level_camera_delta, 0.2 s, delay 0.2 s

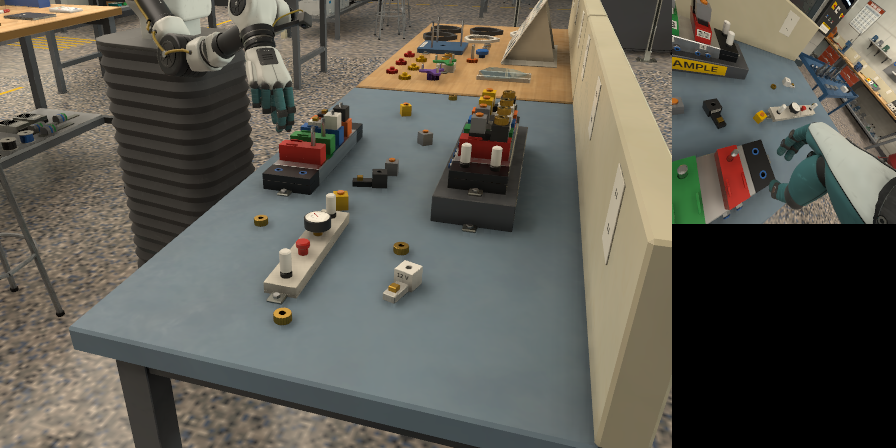R -111 350 1112, 0 100 0, 36 0 -93, 36, tips 15 21 124, 24 72 125, 7 72 125, -10 40 66, -21 39 60. Base. Camera 479, 0 46 89, 100 1 0

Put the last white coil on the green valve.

R452531429500462500499t500500500i500500500m500500500r500500499l499500499 B500500500
